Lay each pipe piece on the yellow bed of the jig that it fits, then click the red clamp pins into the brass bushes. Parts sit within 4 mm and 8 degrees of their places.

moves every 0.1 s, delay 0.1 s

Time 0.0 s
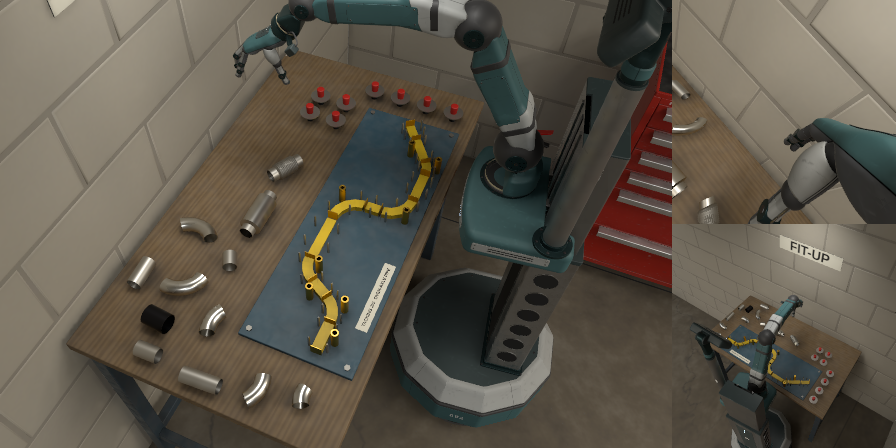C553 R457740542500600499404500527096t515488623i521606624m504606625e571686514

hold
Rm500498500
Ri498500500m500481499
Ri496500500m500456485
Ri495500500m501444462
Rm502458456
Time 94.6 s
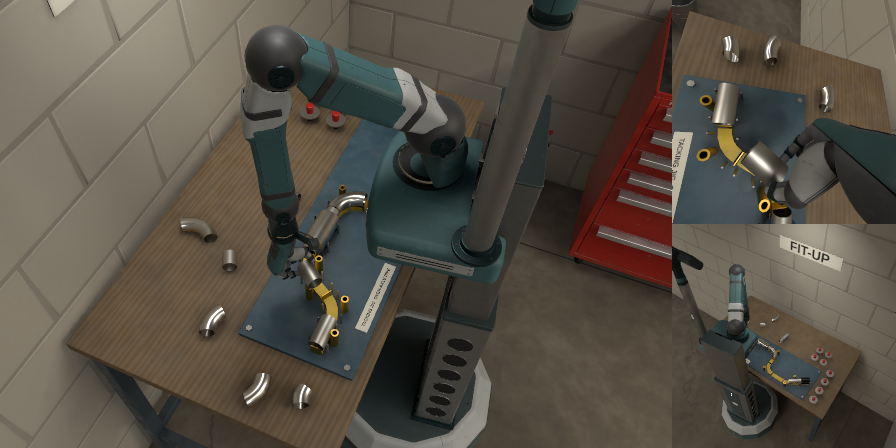C553 R483799445551580530431560459018t515523624i515568625m507544563e478652445

R510512504500492499500
R505511502500496500500
R501508501
R500504500
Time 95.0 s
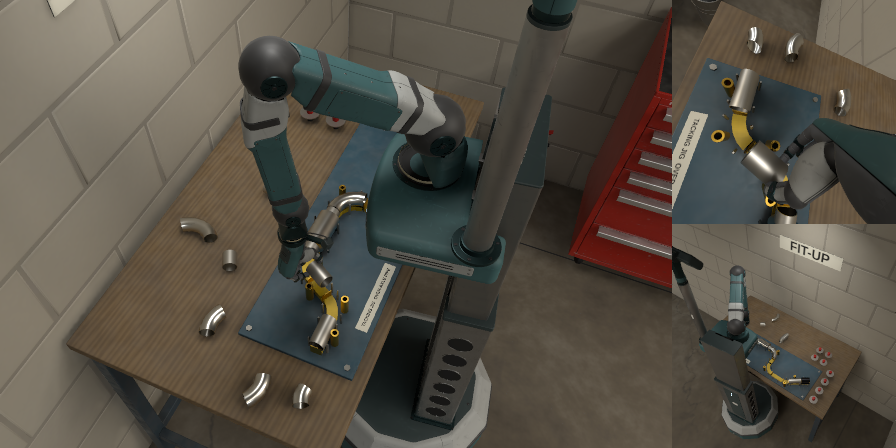C553 R487804447548580536436560452018t515523624i515568625m507544563e475657444

hold
hold
R500500500
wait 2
R500502500
R500505500
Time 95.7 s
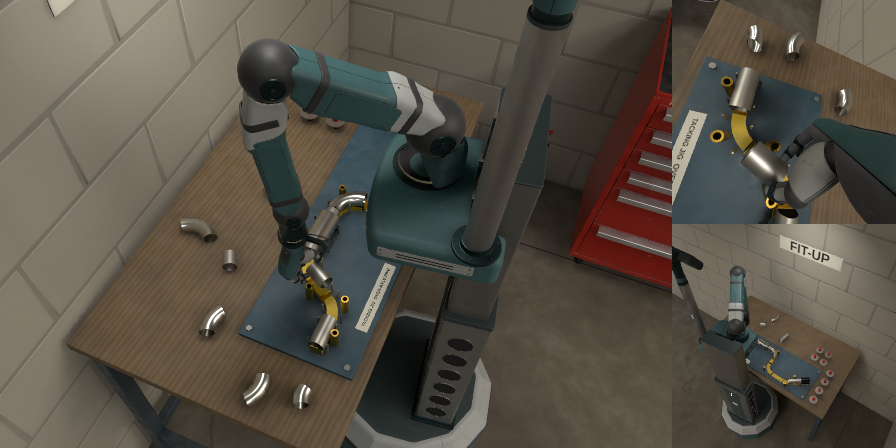C553 R487805447548580536436560452018t515523624i515568625m507544563e474658444

R500509500500501500500
R500513500
R500516500500501500500
R500516500
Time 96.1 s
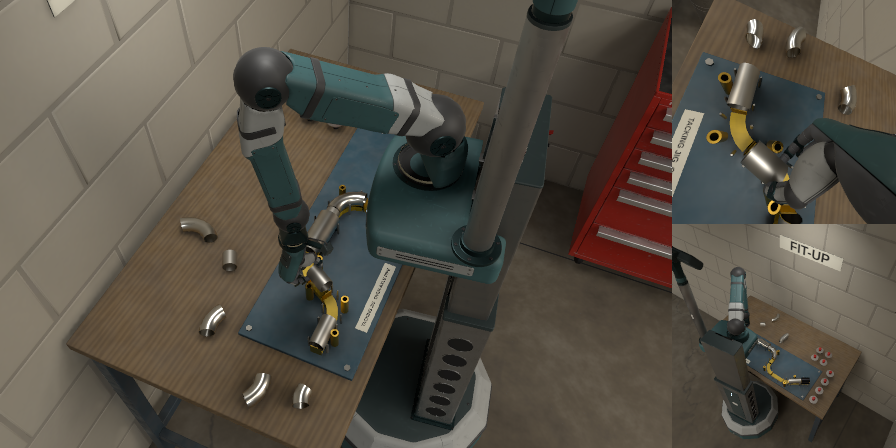C553 R487809447548580535435560453018t515523624i515568625m507544563e472661444

R500514500
R500512500
R500508500
hold
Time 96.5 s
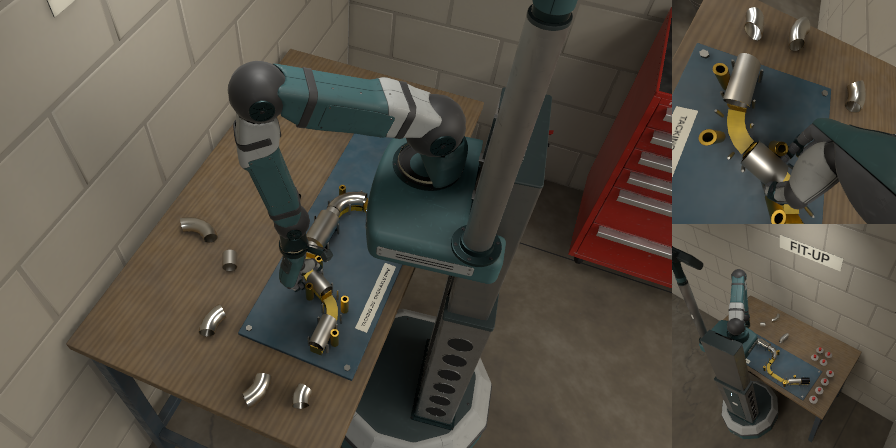C553 R487815447549580535435560453018t515523624i515568625m507544563e469667443

hold
hold
R500501500t501520495i503481494m500501500
R500501499t500507499i501493499
R499500499t500499500i500501500m500499500
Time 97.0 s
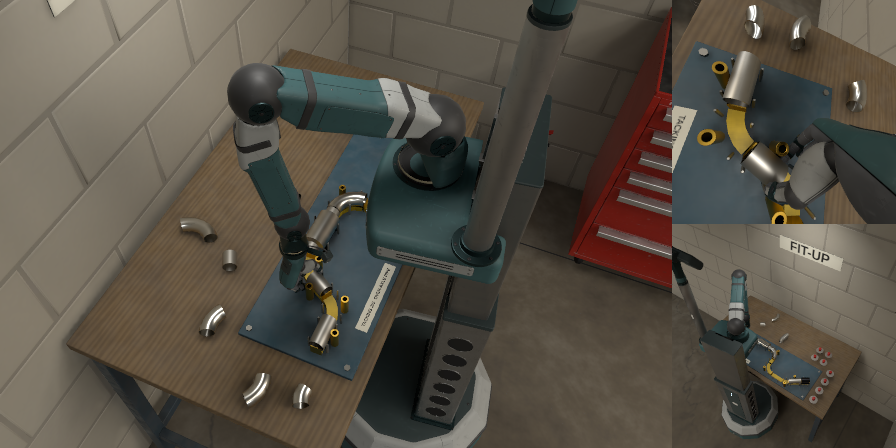C553 R487815446549580535435560453019t514522624i515568625m507545563e469668443

R499500499t501497500i500503500m500499500
Rt501496500i500505500
Rt501496500i500507500m500500505
Ri500505500m500500506
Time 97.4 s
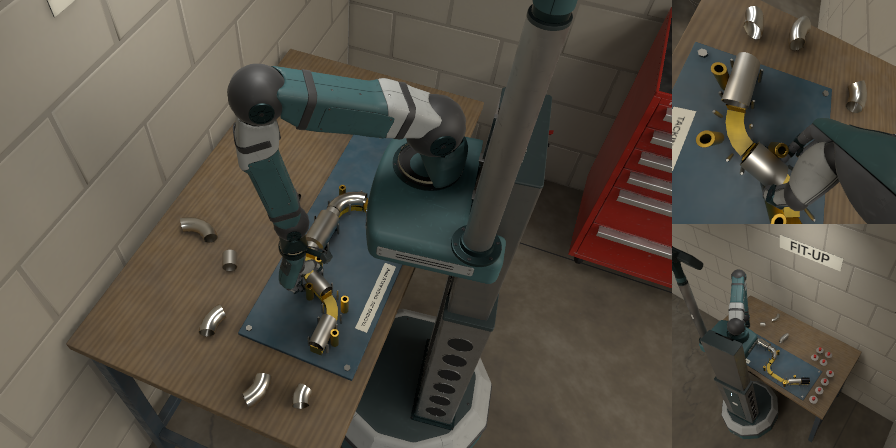C553 R486815446549580535435560453026t514518624i515573625m507544564e469668443

R500500500t501499500m500500506
Rt501501500m500500506
R500496500m500500505
R500491500t500501500
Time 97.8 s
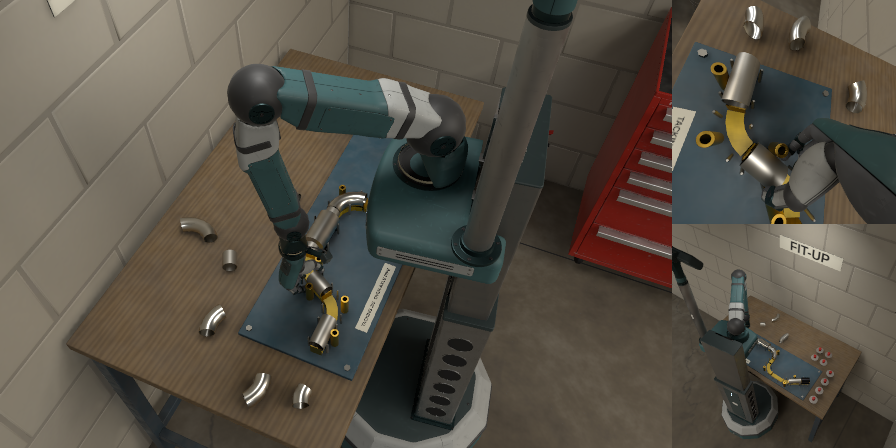C553 R486815446549580535435560453027t515518624i515576625m507543572e469668443

R500480500
R500470499m500500501
R498466495500501500500
R495469489500504500500
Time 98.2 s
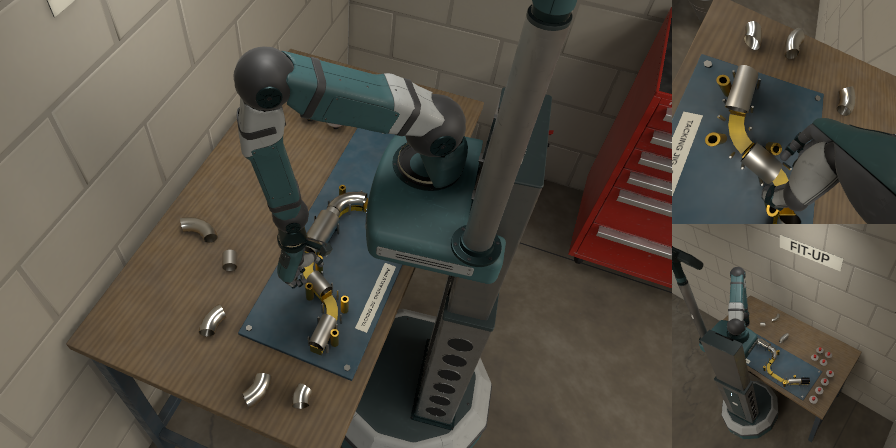C553 R486804445548580535435560453027t515518624i515576625m507543574e475657443

R488480477500508499500
R482491465500512499500
R476498453500518499500
R473499446500522500500
